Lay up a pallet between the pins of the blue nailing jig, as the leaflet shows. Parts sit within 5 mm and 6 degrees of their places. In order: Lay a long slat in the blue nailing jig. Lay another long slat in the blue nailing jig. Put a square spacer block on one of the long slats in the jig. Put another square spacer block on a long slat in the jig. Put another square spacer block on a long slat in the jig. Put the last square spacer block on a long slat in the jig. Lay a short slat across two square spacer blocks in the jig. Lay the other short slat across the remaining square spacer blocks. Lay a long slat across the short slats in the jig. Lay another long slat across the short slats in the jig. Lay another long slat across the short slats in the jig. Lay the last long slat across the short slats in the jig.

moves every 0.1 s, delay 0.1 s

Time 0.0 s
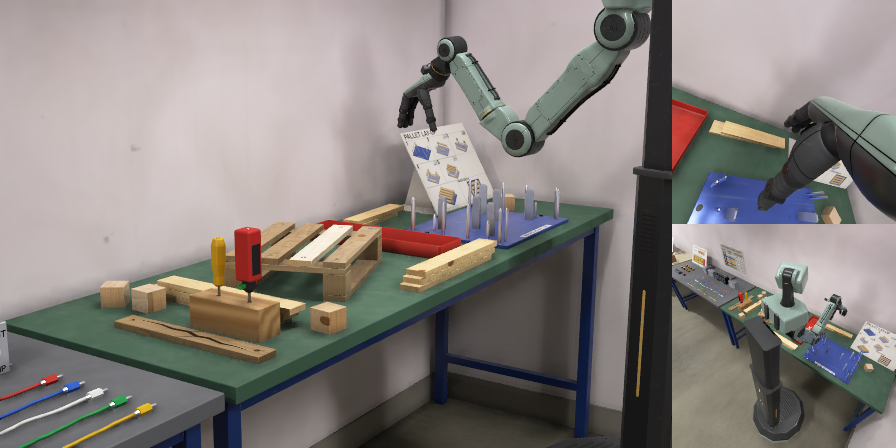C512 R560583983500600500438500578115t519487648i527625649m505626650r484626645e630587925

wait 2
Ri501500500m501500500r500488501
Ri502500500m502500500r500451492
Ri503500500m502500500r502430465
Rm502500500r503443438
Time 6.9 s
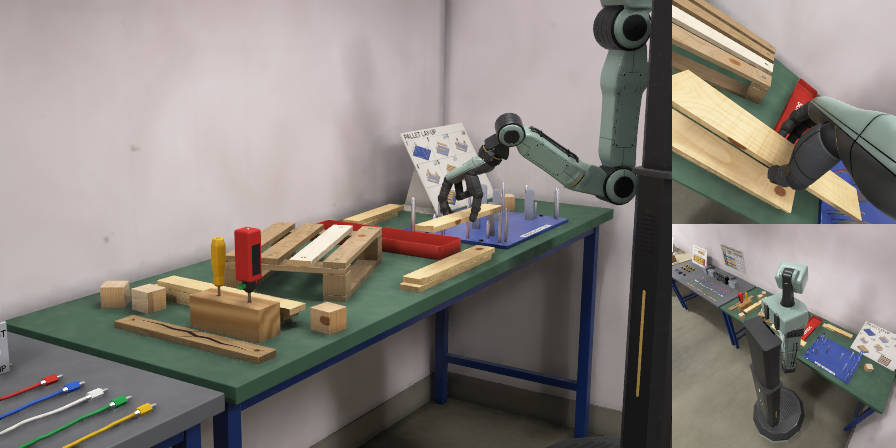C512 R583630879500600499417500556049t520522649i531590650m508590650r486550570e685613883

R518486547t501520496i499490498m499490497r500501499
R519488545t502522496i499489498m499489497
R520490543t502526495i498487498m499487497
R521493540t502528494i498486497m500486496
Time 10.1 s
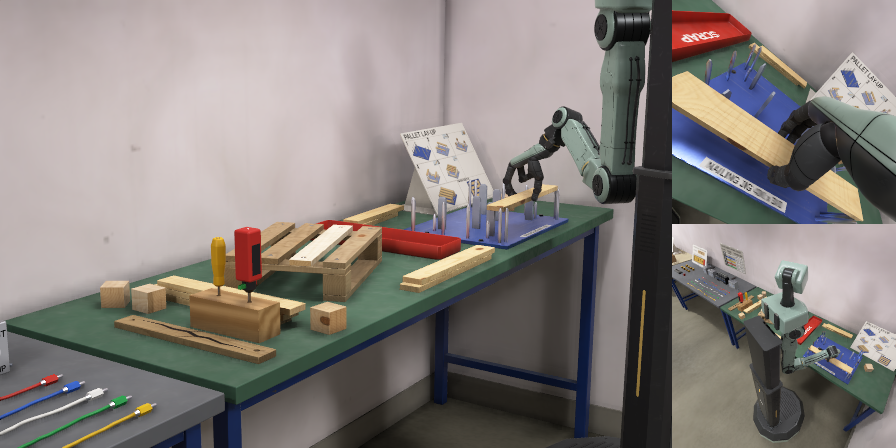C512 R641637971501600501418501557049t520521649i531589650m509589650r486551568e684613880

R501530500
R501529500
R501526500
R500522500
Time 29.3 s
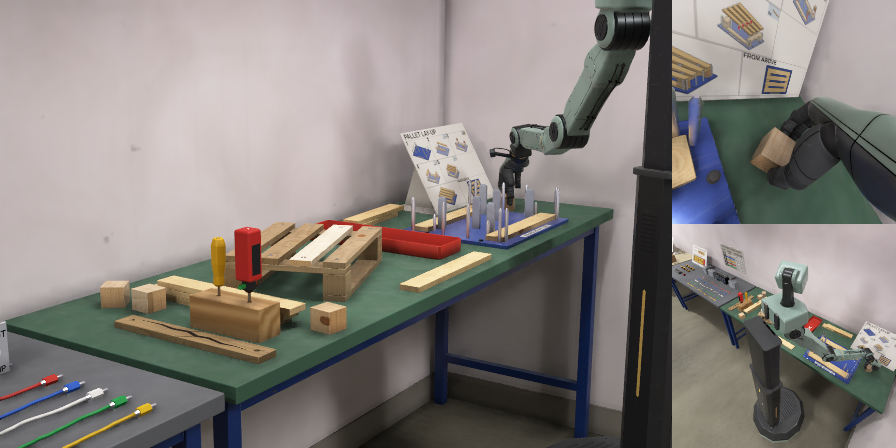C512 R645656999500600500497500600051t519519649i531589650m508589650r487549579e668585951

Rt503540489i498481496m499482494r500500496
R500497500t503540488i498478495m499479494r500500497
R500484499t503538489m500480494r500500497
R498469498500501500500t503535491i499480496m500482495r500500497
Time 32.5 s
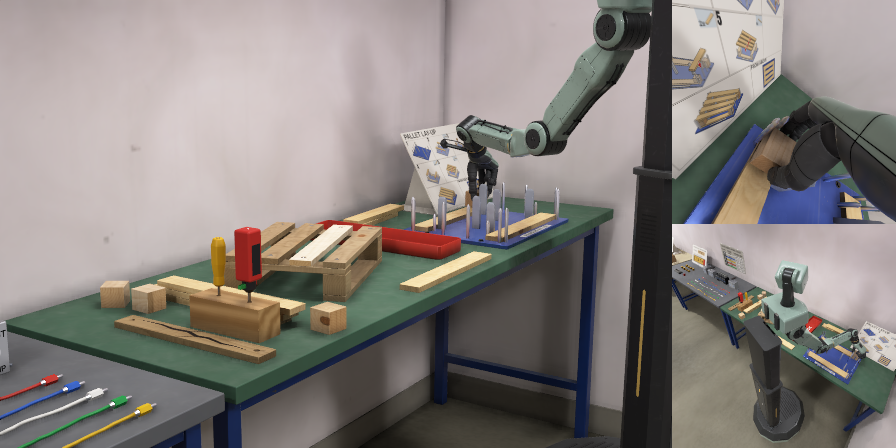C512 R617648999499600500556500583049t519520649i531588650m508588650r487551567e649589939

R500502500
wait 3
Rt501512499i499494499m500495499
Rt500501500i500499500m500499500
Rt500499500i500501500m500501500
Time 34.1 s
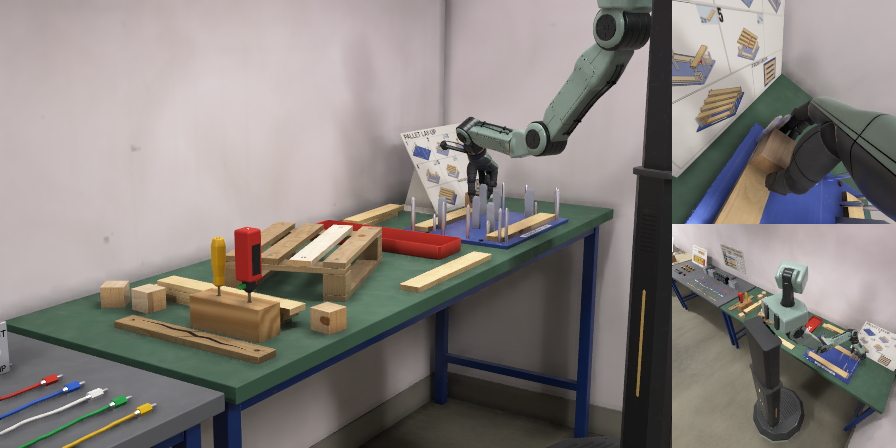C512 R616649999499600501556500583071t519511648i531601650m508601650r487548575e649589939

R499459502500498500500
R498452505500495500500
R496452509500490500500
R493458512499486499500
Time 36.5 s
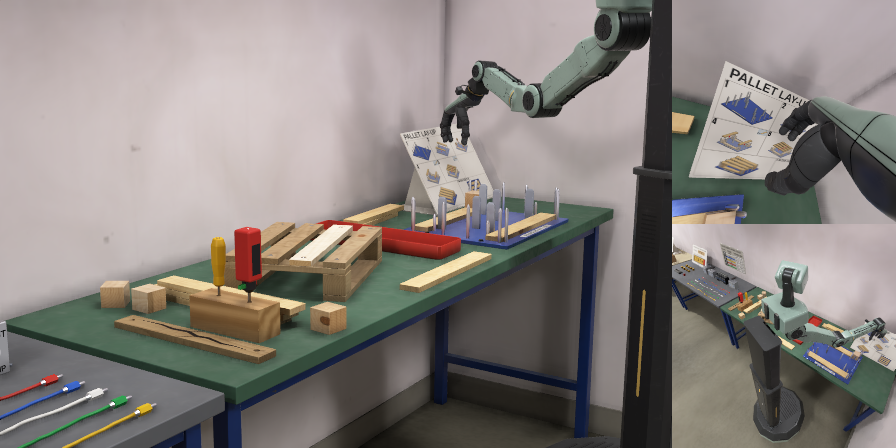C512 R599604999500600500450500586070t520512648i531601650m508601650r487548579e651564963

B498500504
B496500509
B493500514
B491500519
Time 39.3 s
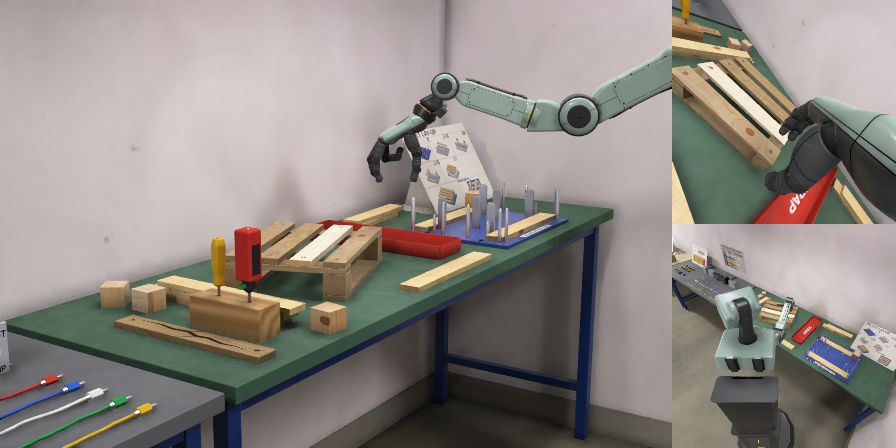C512 R538605871500600500400500507070t520512648i531601650m508601650r487548579e653564854

B467498565
B468498564
B470498561
B472498558
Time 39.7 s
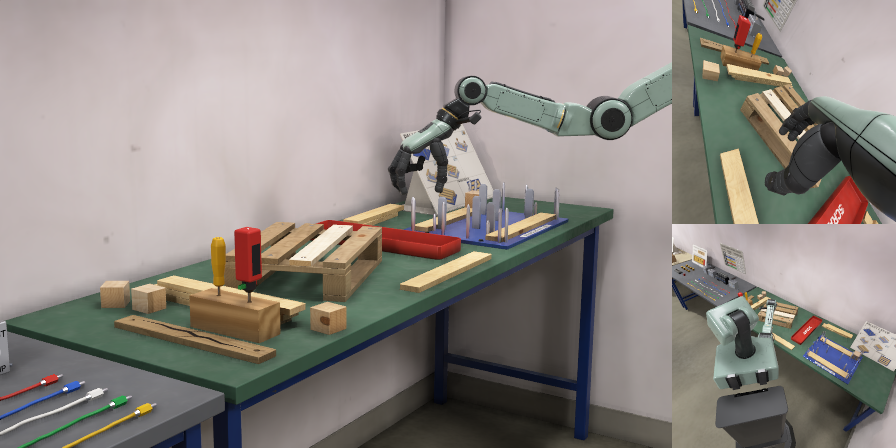C512 R553604824500600500401500485070t520512648i531601650m508601650r487548579e667564836

R499500501 B473498554
B474498551
B475498548
B477498545
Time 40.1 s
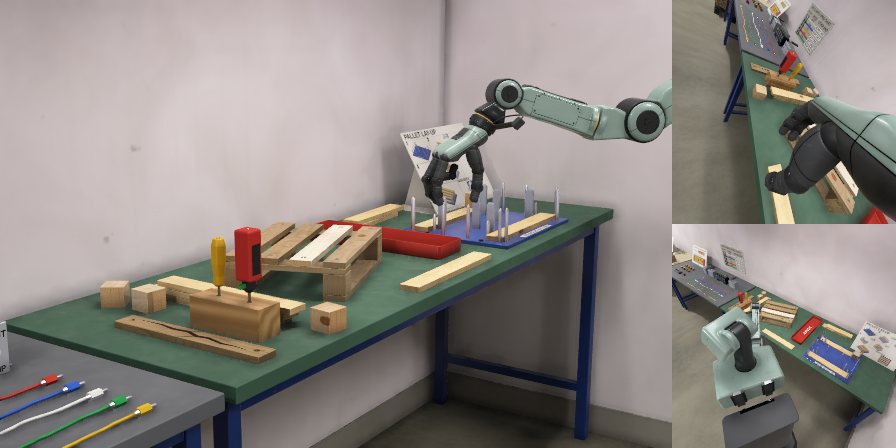C512 R571604791500600500405500468070t520512648i531601650m508601650r487548579e681564822

R500500501 B479498541
B481499537
B484499533
B486499530
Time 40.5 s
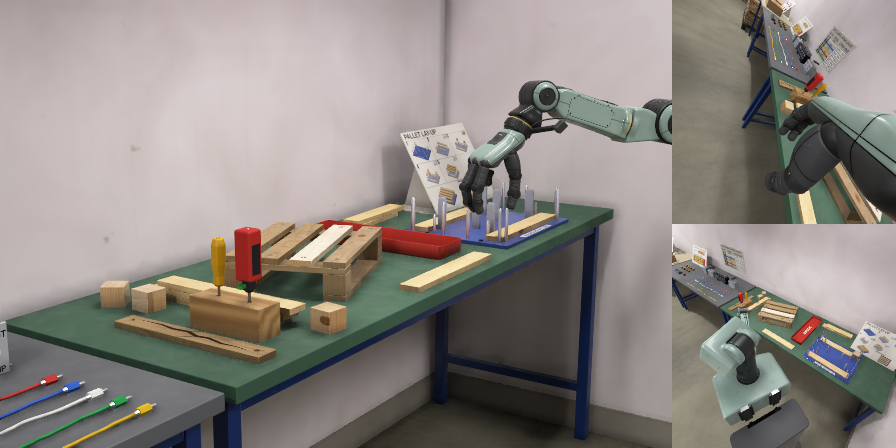C512 R589604769500600500410500456070t520511648i531601650m508601650r487548579e694564814

B487499526
R500500500 B489499521
B492499517
R499500502 B495499513
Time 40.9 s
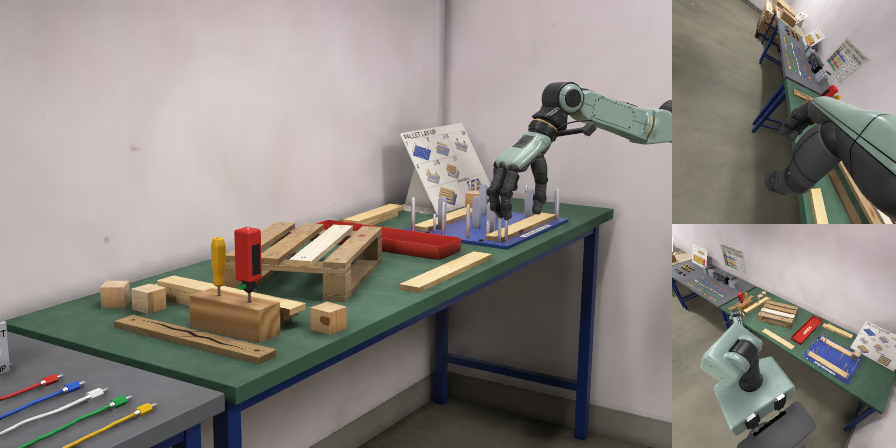C512 R600604757500600500414500449070t520511648i531601650m508601650r487548579e702564810

B497499509
hold
B502499501
B507499499
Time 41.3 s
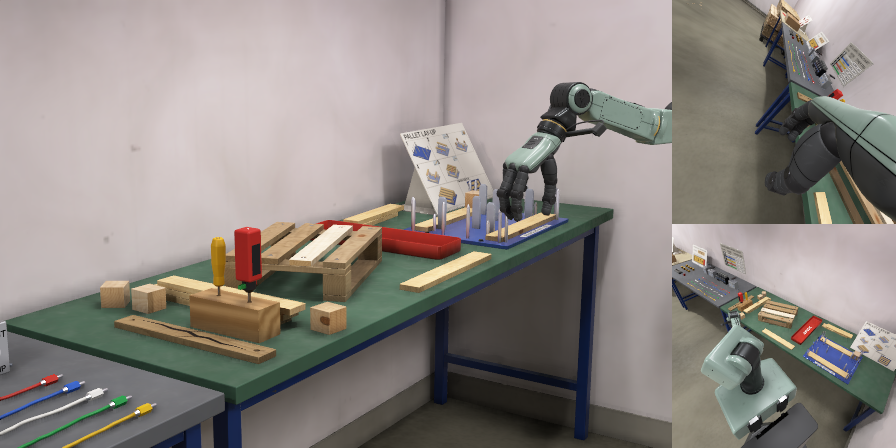C512 R604604754500600500415500447070t520511648i531601650m508601650r487548579e704564809

B511499499
B515499500
B519499499
B523499498
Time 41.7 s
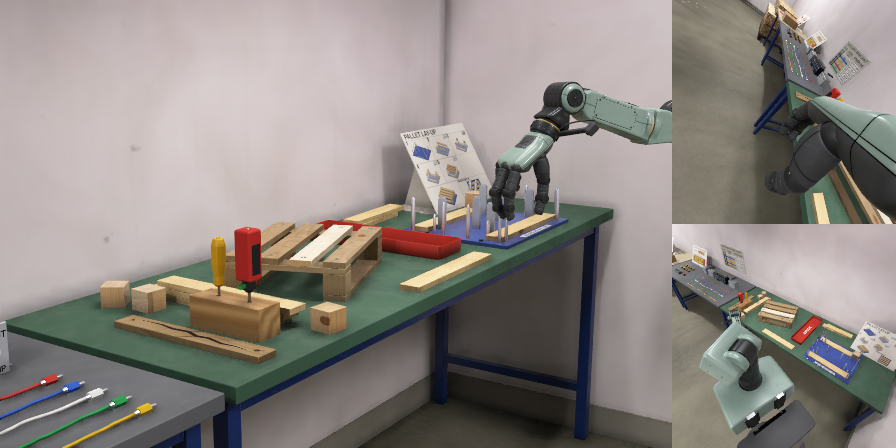C512 R599604754500600499414499448070t520511648i531601650m508601650r487548579e700564808

B527499497
B531499497
B534500498
B538500497
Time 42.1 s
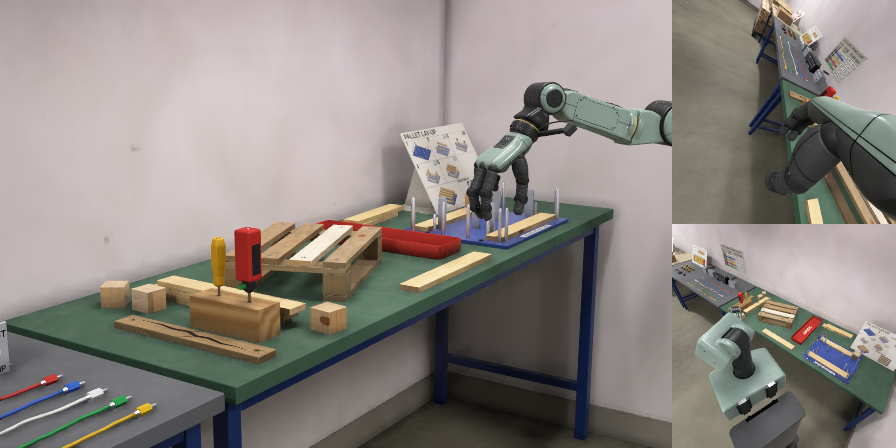C512 R586604754500600499413499451070t520511648i531601650m508601650r487548579e689564804

B541500494
B545500492
B547500491
B550500489
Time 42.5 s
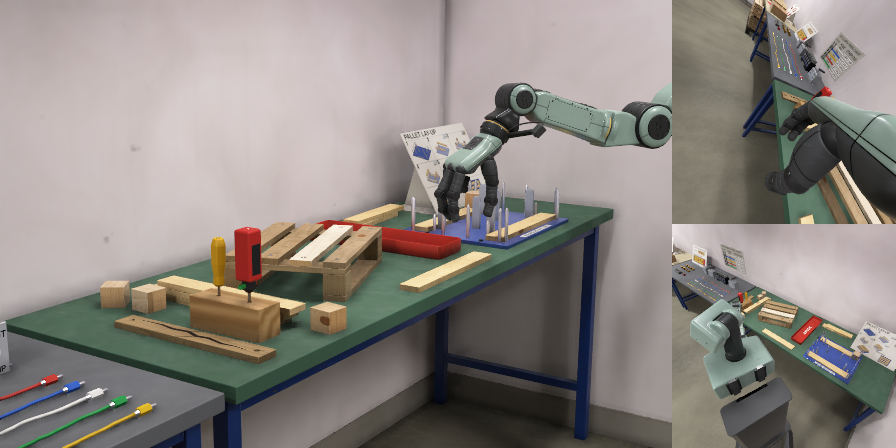C512 R569604750500600500411499454070t520511648i531601650m508601650r487548579e673564796

B553500487
B556501486
B558501485
B560500481
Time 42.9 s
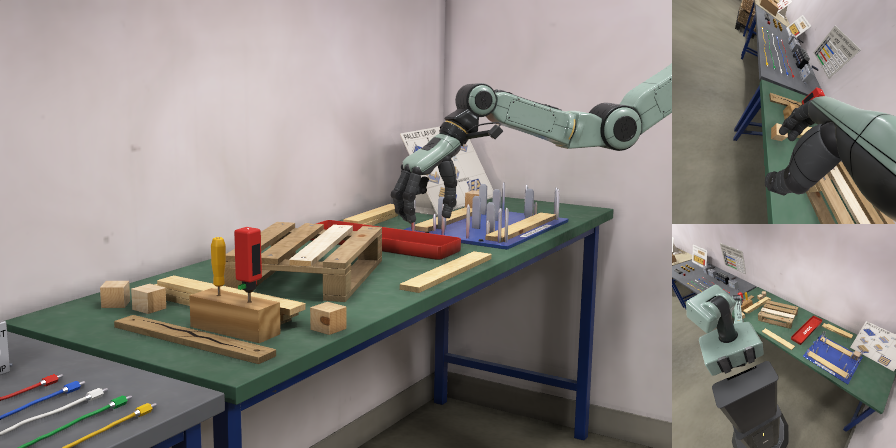C512 R546604747500600499409499459070t520511648i531601650m508601650r487548579e652564788

B562500478
R499500502 B563500479
B564500478
B565500477
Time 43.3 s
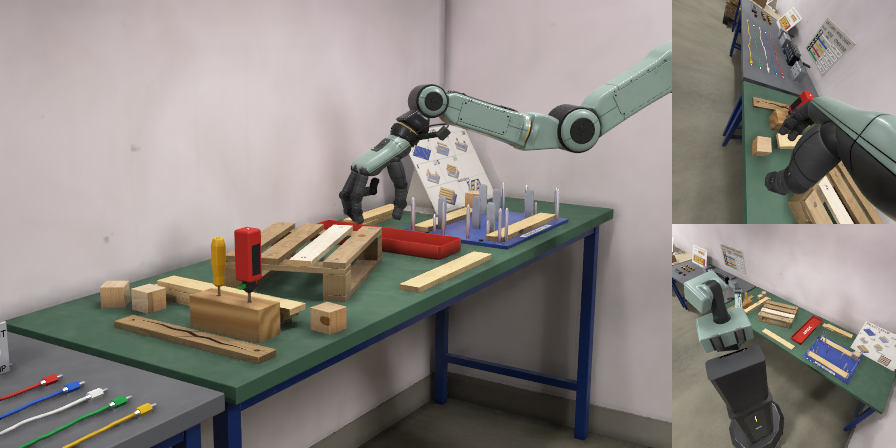C512 R518604745500600500407500464070t520511648i531601650m508601650r487548579e627564780

B566499476
B567499475
B567499477
B567499477
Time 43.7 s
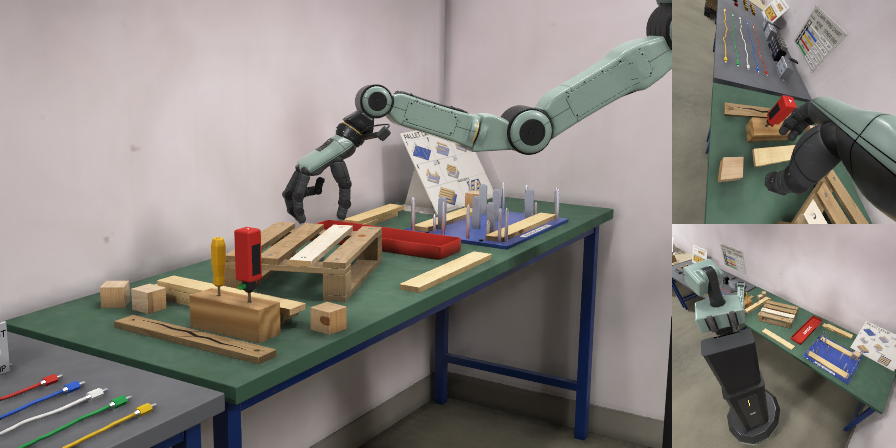C512 R488604747500600500404500471070t520511648i531601650m508601650r487548579e599564774

B566499476
B565499477
B565499477
B564499478
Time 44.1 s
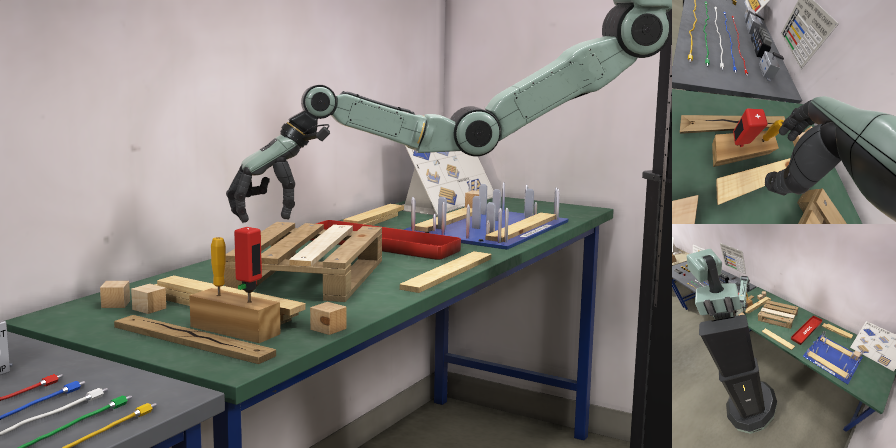C512 R459604750500600500403500477070t520511648i531601650m508601650r487548579e571564769

B562499479
B560499479
B559499479
B557499481
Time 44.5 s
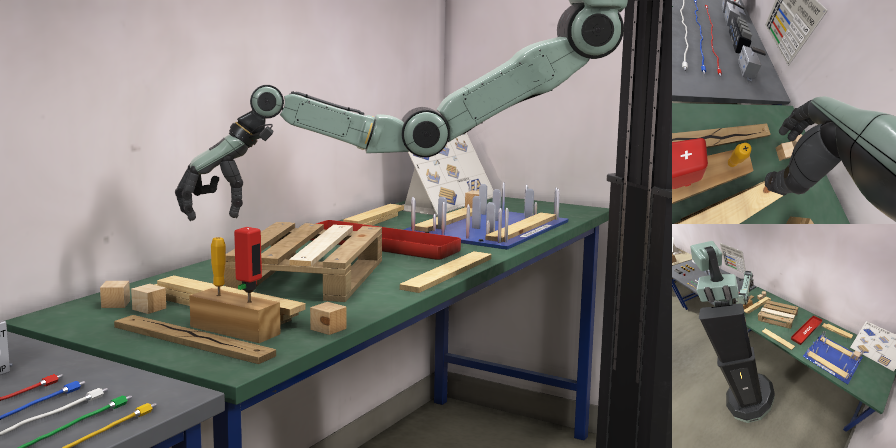C512 R431605755500600500401500484070t520511648i531601650m508601650r487548579e544564767

B554499482
R500500499 B552499483
B549499484
B546499485
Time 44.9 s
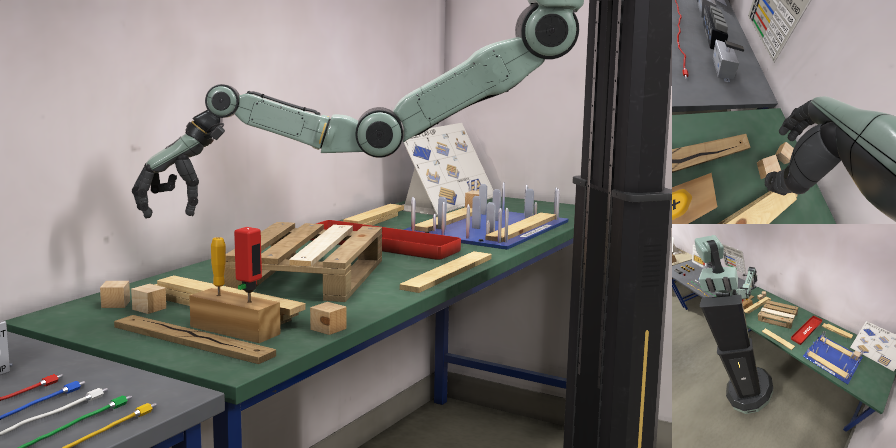C512 R407605761500600500401500489070t520511648i531601650m508601650r487548579e521564766

B542499486
B539500487
B536500489
B532500488
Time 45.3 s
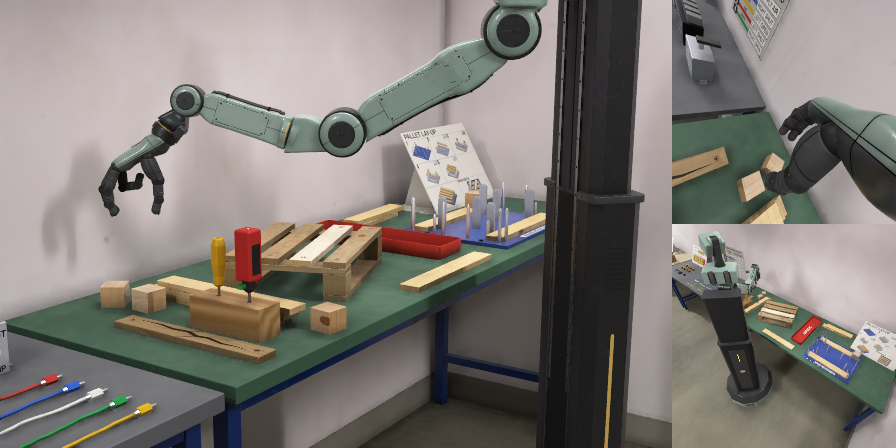C512 R388605766500600500400500494070t520511648i531601650m508601650r487548579e502564766

B528500489
B524500491
B521500493
B517500494
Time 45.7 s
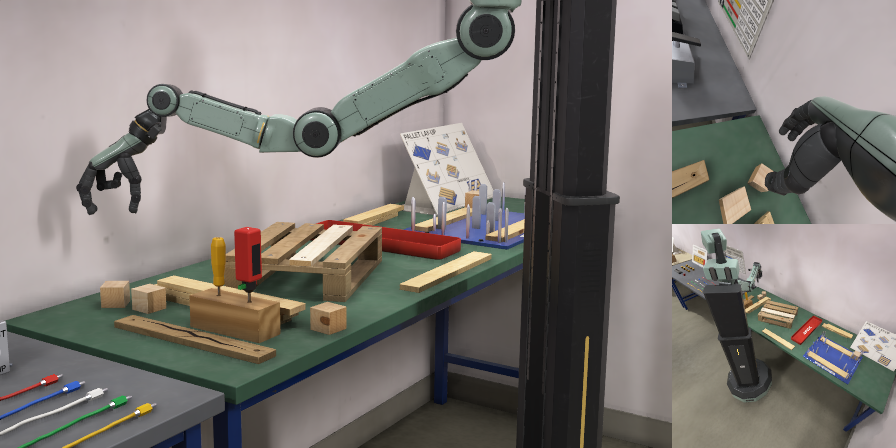C512 R375605770500600500400500497070t520511648i531601650m508601650r487548579e490564767

B512500496
B507500497
B504500499
hold
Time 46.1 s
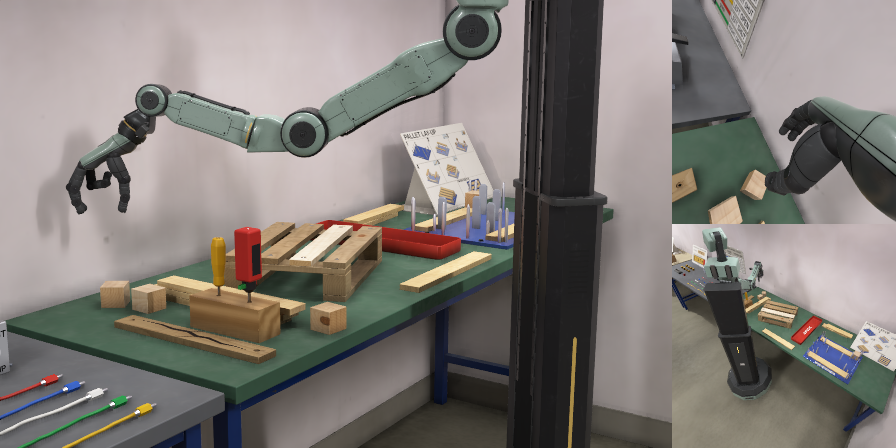C512 R370605772500600500400500498070t520511648i531601650m508601650r487548579e484564767

hold
hold
hold
R500503500
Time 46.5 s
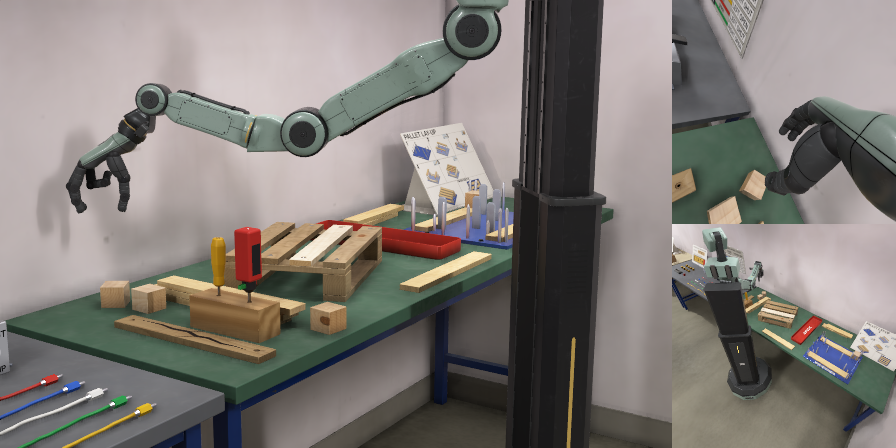C512 R370604772500600500400500498070t520511648i531601650m508601650r487548579e484564767

R500509500e500509500
R500517500e500518500
R500523500e500523500
R500526500e501523500
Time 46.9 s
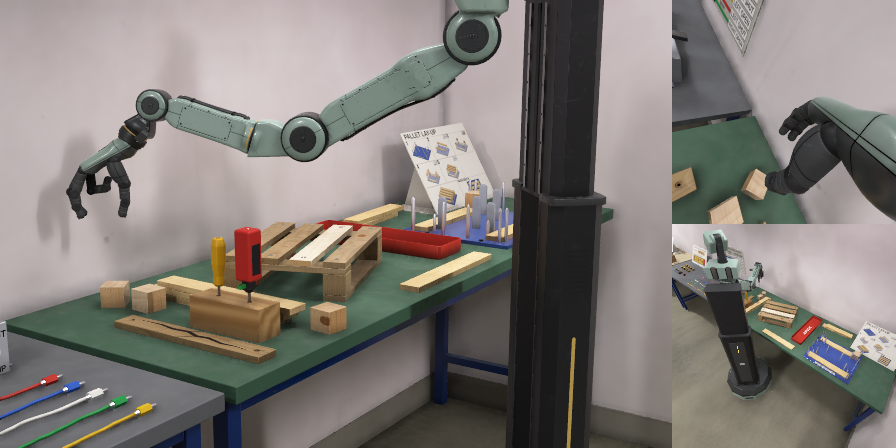C512 R370609772500600500400500498070t520511648i531601650m508601650r487548579e484568767

R500524500e501521500
R500520500e500520500
R500519500e500520500
R500520500e500520500
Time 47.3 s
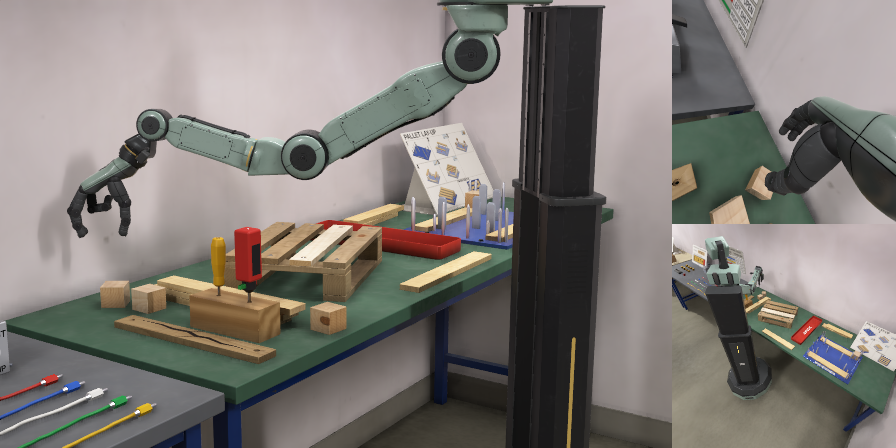C512 R370619772500600500400500498070t520511648i531601650m508601650r487548579e484577767

R500518500e500520500
R500513500e499519500
hold
R500500500
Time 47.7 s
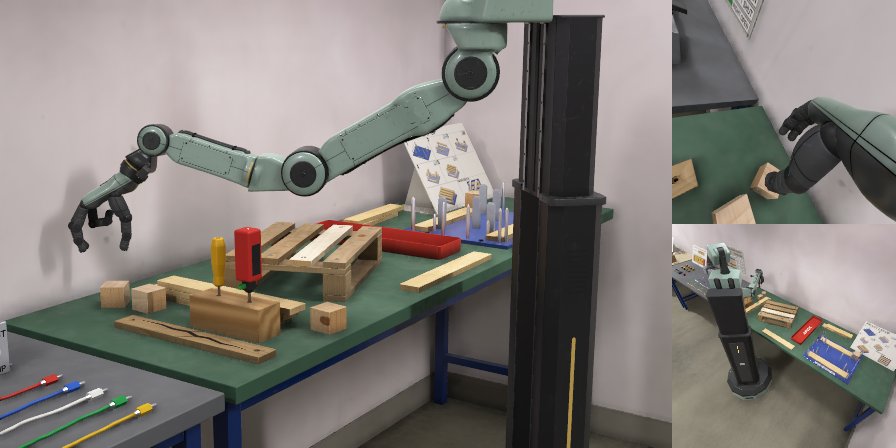C512 R370627772500600500400500498070t520511648i531601650m508601650r487548579e484586767

hold
hold
hold
R502510508
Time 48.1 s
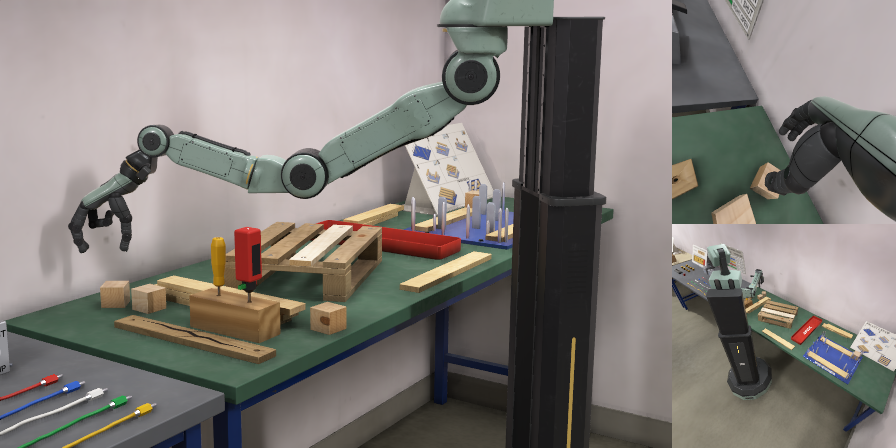C512 R370627772500600500400500498070t520511648i531601650m508601650r487548579e484586767

R504519517
R505523522
R505521521500501500500
R504516515
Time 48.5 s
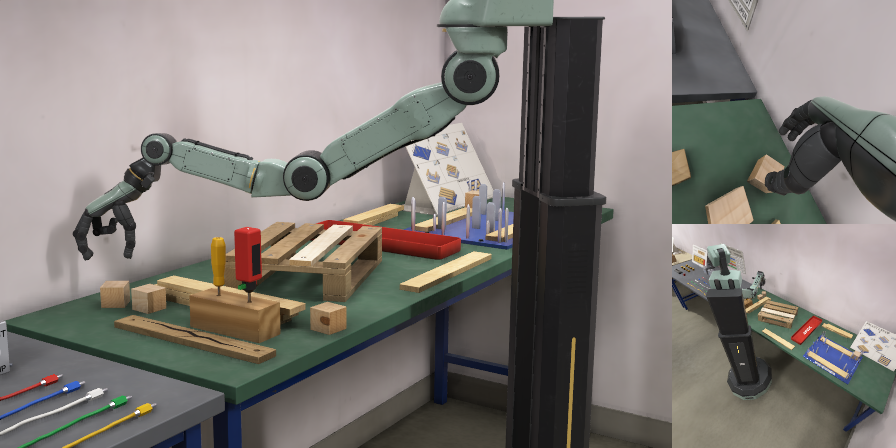C512 R371633778500600500400500498070t520512648i531601650m508601650r487548579e485588770

R502509508
R501504503
R500502501
hold
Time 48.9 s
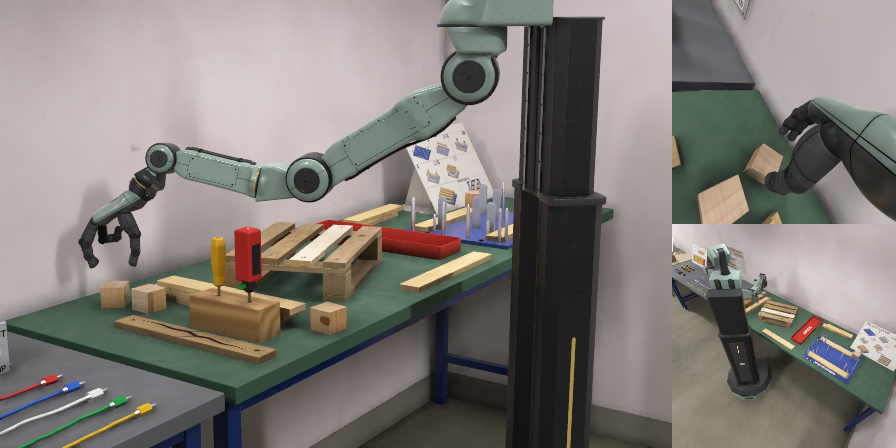C512 R372638783500600500400500499070t520512648i531601650m508601650r487548579e487589772

R500500501
hold
hold
hold
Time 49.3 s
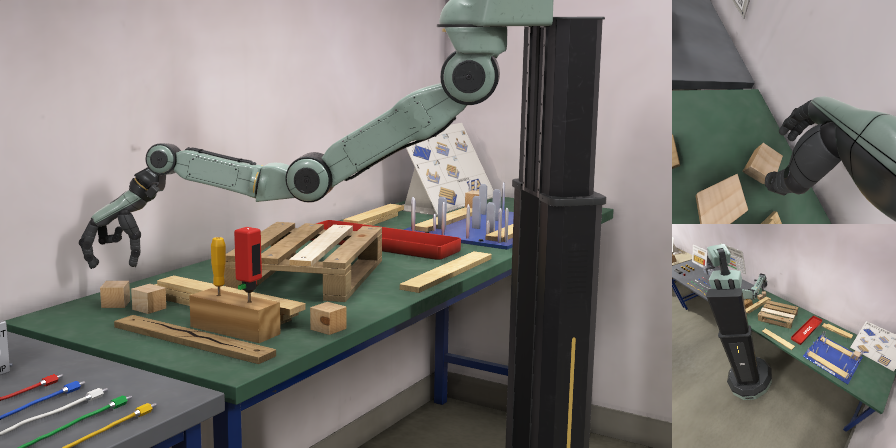C512 R372639783500600500400500499070t520512648i531601650m508601650r487548579e487589772

R500511500
R499523500
R500530500500500499500
R500528500
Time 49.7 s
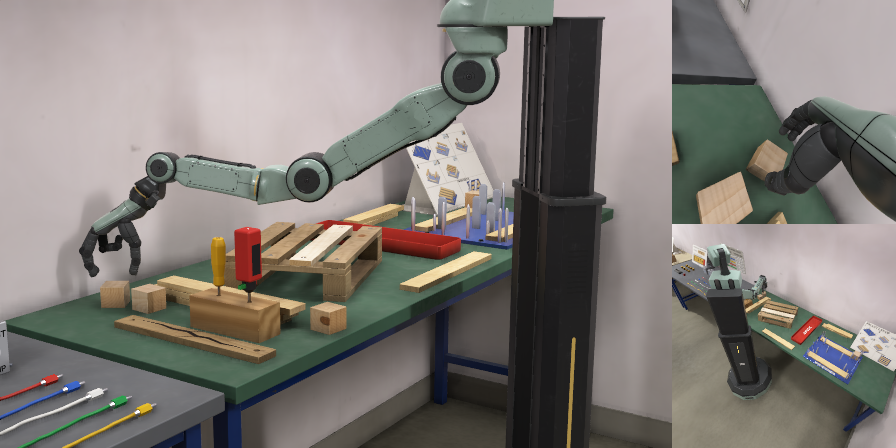C512 R372645783500600500400500499070t520512648i531601650m508601650r487548579e487589772

R500523500
R500515500
R501507500
R501503500
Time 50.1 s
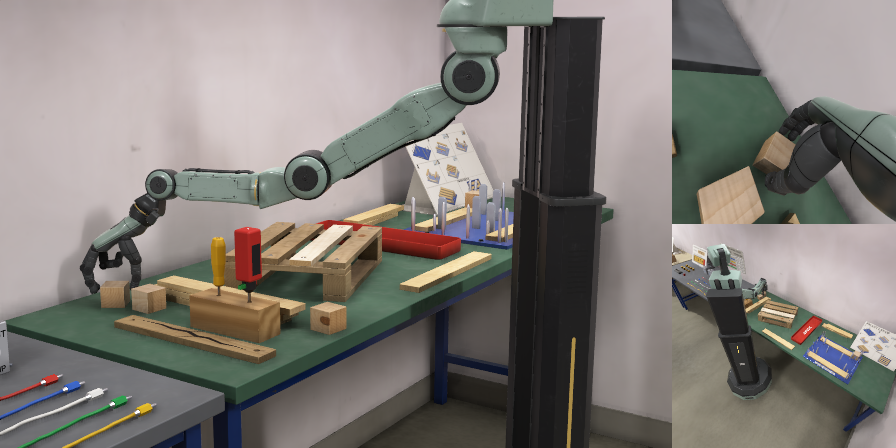C512 R372654783501600500400501499070t520512648i531601650m508601650r487548579e486588773

hold
R500500500
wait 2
Rt500504500i500497500m500497500
Rt500508500i500494500m500493500
Rt500511500i500491500m500490500
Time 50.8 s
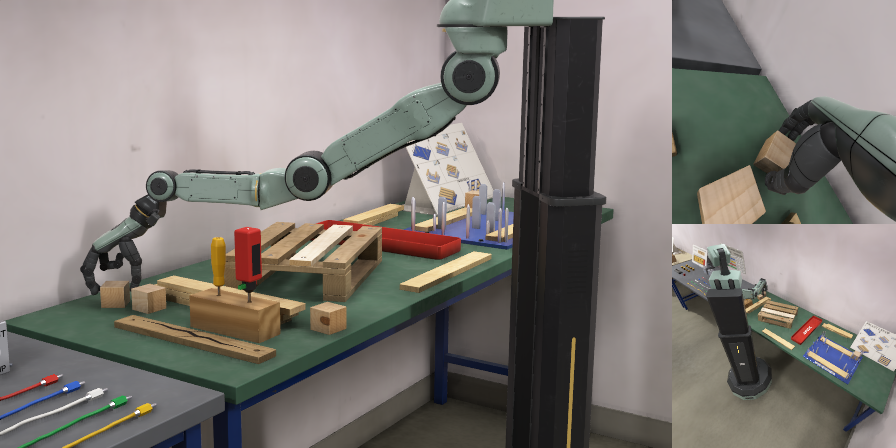C512 R372654783500600500400500499067t520514648i531599650m508600650r487548579e486589772

Rt500510500i500490500m500489500
Rt500503500i500498500m500498500
Rt501514498i499494499m500495498r500500498
Rt502530493i498487497m499488496r500500496
Rt503538489i498482496m499483494
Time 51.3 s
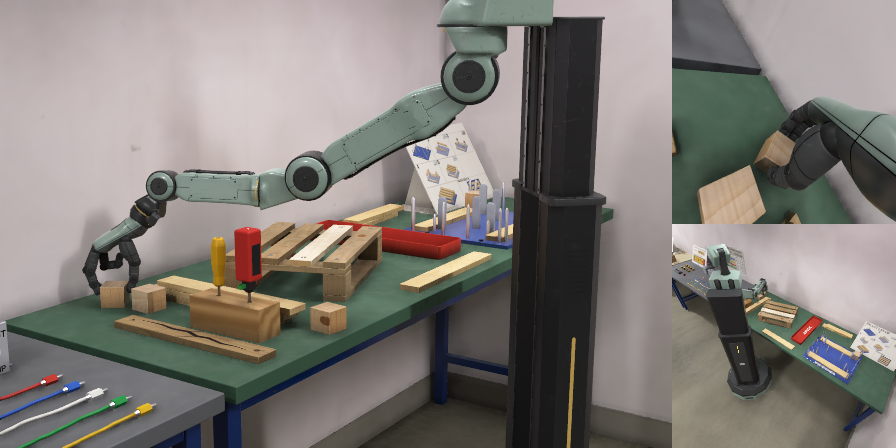C512 R372654783500600500400500499051t520521649i531592650m508592650r487548579e486589772

R501492501r500500496
R502477502500501500500t503539488i499478495m500479494r500500497
R507468507500503500500r500500497
R515466514500505500500t503538489m499480495r500501497
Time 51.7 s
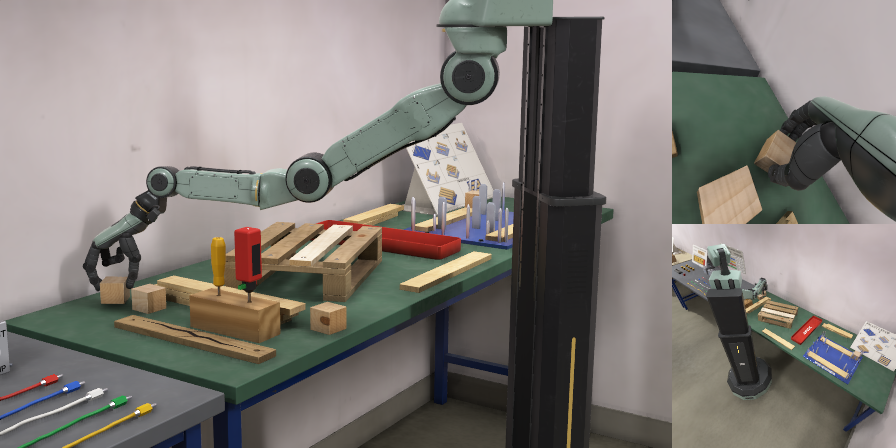C512 R372650784500600500400500500049t520524648i531591650m508591649r487548574e487590772

R522469519500506500500t503536490i498481496m499482495r500501497
R530475527500508499500t503533491i498483497m499483495r500501497
R536482533500510499500t503529493i498485497m499485496r500501497
R542486539500512499500t503527494i498486498m499486497r500501498
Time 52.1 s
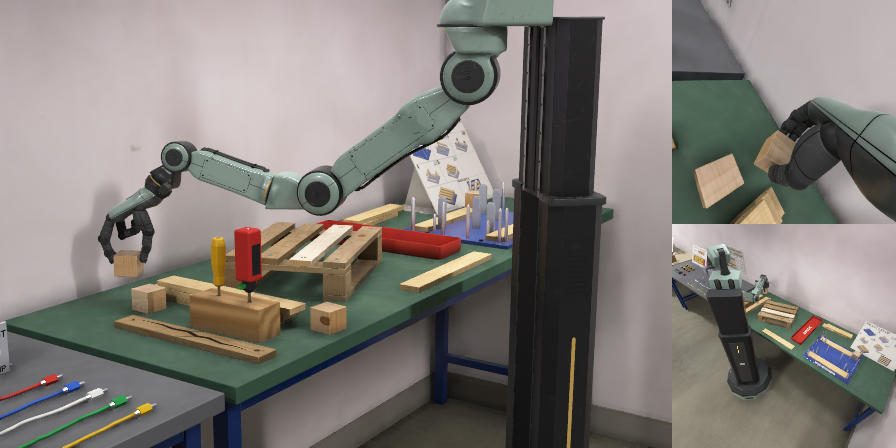C512 R381637792500600500400500509049t519523648i531591650m508591650r487549570e494598775

R549489545500514499500t502525494i499487498m500487497r500502499
R554490549500516499500t502525495m500488497
R555490551500516499500t502524495
R554490550499516499500t502526494m499487496
